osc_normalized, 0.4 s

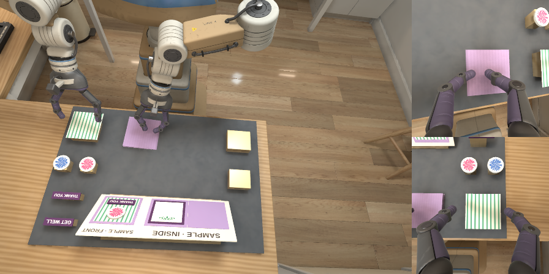R 468 -184 100, 48 1 -87, -3 -100 -3, 92, tips 0 -54 146, 0 54 146. L 468 21 52, 41 -23 -88, -3 -97 24, 17, tips 0 16 146, 0 -17 147. Base. Camera 779 151 718, -40 7 -91, -4 99 10

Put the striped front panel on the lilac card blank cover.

[-0.013, -0.061, -0.084, -0.032, -0.015, 0.040, -0.45, 0.000, 0.000, 0.000, 0.000, 0.000, 0.000, 0.000, 0.000, 0.000, 0.000, 0.000, 0.000, 0.75, 0.000, 0.000, 0.000, 0.000, 0.000, 0.000, 0.000, 0.000, 0.000]
